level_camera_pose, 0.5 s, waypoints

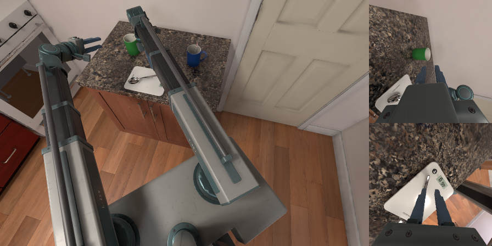R -163 665 685, 20 93 -31, 50 -36 -79, 22. L -404 539 710, 36 40 84, 15 -91 37, 22. Camera 744, 0 88 47, 100 0 0
R459666421520593469550464421022 L399635427536540584515409537022

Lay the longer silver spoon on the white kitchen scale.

R459652421519594470550465421022 L399621427536542583516409539022
